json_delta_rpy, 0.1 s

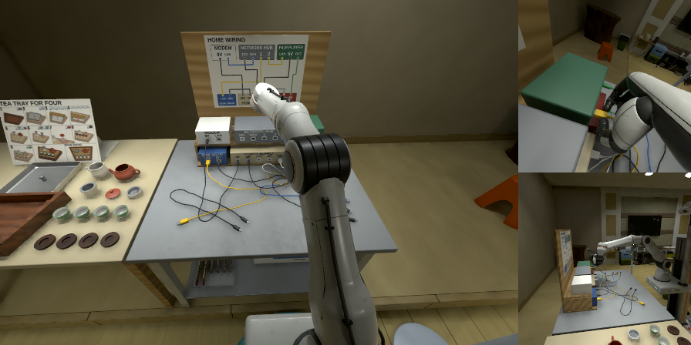R 797 -35 132, 28 -5 -96, -8 -100 3, 5, tips 23 47 154, 25 84 157, 9 64 89, -15 61 80, -32 60 72. Base. Head -2 42. Camera 26 154 651, 74 -3 -67, -3 -100 0

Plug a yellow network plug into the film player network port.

{"arm": {"position": {"x": -4.6, "y": -0.2, "z": -1.1}, "rotation": {"roll": 0.4, "pitch": -0.5, "yaw": 0.0}, "grip": 0.05}}
